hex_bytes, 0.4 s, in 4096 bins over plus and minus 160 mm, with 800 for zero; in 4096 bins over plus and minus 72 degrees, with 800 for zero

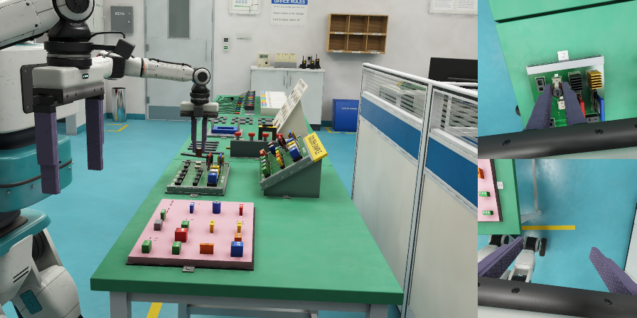R -250 219 774, 0 100 0, -19 0 -98, 128. L -130 402 1782, 0 100 0, 100 0 -4, 20. Base. Camera 1280, 1 24 97, 100 -3 0

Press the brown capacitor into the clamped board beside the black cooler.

8008008008008008000007FE80385E800800800FFF800800800
